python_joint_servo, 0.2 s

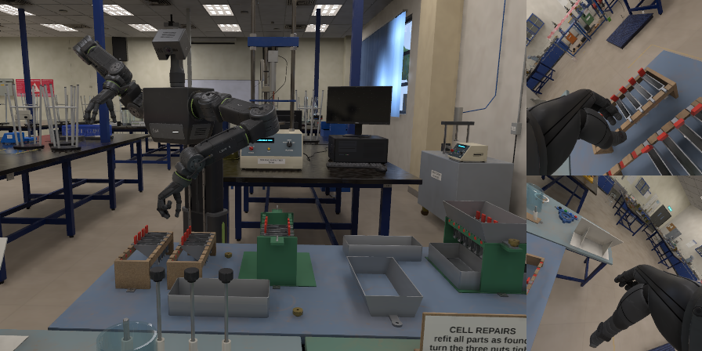R joints 143 23 -115 127 -89 66 -80, 410 -25 496, 0 0 -100, 100 0 0, 81, tips 13 -10 103, 18 89 104, 3 90 105, -11 90 102, -24 88 86. L joints 58 79 -86 110 93 -41 -38, 411 311 196, -5 11 -99, -49 86 12, 18, tips 12 -24 105, 20 -54 106, 6 -55 105, -8 -34 55, -18 -33 50. Torso joints 912. Base. Camera 1379 1298 562, -83 -53 -17, -54 84 1
right.servo_j([2.498, 0.405, -2.015, 2.217, -1.554, 1.154, -1.392])
right.gripper.move(0.081)
right.move_thumb(0.013, -0.010, 0.103)
right.move_index(0.018, 0.089, 0.104)
right.move_middle(0.003, 0.090, 0.105)
right.move_ring(-0.011, 0.090, 0.102)
right.move_little(-0.024, 0.088, 0.086)
left.servo_j([1.006, 1.372, -1.494, 1.913, 1.629, -0.707, -0.671])
left.gripper.move(0.018)
left.move_thumb(0.012, -0.024, 0.105)
left.move_index(0.020, -0.054, 0.106)
left.move_middle(0.006, -0.055, 0.105)
left.move_ring(-0.008, -0.034, 0.055)
left.move_little(-0.018, -0.033, 0.050)
torso.move(0.912)
base.move(0.000, 0.000, 0.000)

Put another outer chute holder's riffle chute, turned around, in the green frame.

right.servo_j([2.498, 0.405, -2.016, 2.219, -1.556, 1.153, -1.389])
left.servo_j([1.046, 1.112, -1.522, 1.817, 1.419, -0.736, -0.391])
left.move_thumb(0.013, -0.024, 0.105)
left.move_little(-0.018, -0.033, 0.049)
